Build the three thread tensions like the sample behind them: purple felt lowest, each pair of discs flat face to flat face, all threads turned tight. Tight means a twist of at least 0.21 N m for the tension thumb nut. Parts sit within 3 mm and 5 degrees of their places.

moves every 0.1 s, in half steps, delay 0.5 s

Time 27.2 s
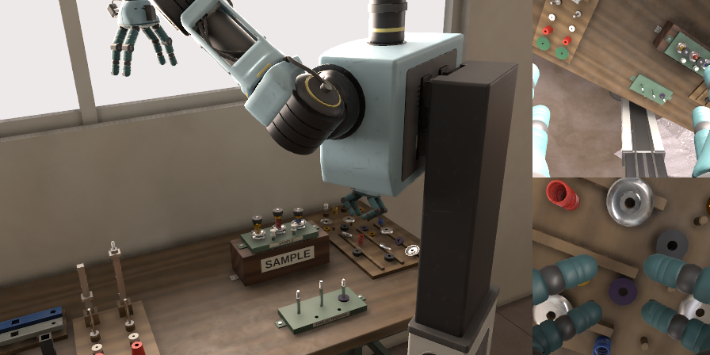C522 R563685600476594476430500571026t519478609i519521609m481522609r481479609e608569587 L431546528500600500559500580112t519566631i519434631m481434631r481566631e467511463

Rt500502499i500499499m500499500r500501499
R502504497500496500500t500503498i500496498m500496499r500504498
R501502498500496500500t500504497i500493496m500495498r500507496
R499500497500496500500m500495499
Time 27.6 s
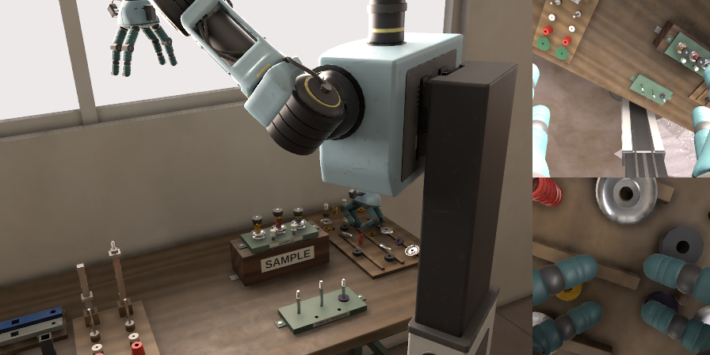C522 R562693601475594476432501573026t519478609i519521609m481521609r481479609e603574588 L431546528500600500559500580112t519566631i519434631m481434631r481566631e467511463

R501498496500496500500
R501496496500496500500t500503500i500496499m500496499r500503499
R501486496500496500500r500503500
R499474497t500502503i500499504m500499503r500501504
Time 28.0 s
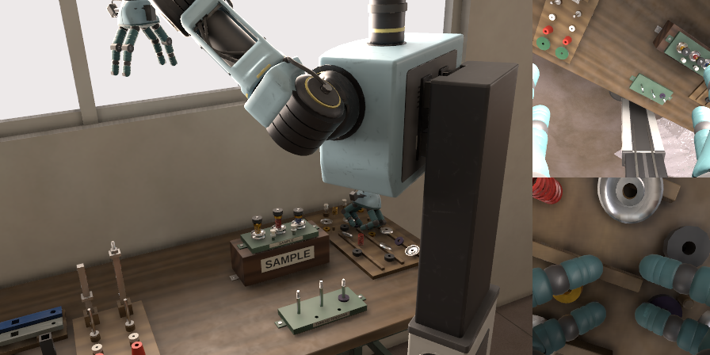C522 R563694600475594477431500572020t519482608i519518608m481517607r481482608e603576587 L431546528500600500559500580112t519566631i519434631m481434631r481566631e467511463

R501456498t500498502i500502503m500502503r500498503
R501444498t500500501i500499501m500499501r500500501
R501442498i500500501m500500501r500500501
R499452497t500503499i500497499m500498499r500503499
